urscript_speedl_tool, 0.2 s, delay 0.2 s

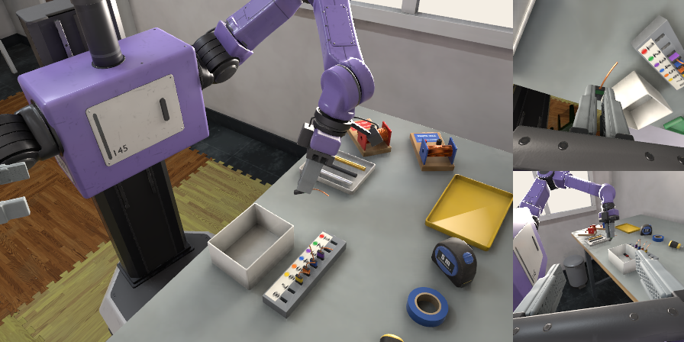R -395 415 477, 90 13 41, 42 -9 -90, 94. L 55 569 621, -36 92 -18, -14 -25 -96, 12. Camera 1452, -5 65 76, 100 7 0

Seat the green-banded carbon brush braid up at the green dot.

speedl(in_tool([0.000, 0.000, 0.000, 0.00, 0.00, 0.00]), a=5) # right
rq_move(0) # right
speedl(in_tool([0.046, 0.013, 0.020, -0.12, 0.41, 1.74]), a=5) # left
rq_move(236) # left
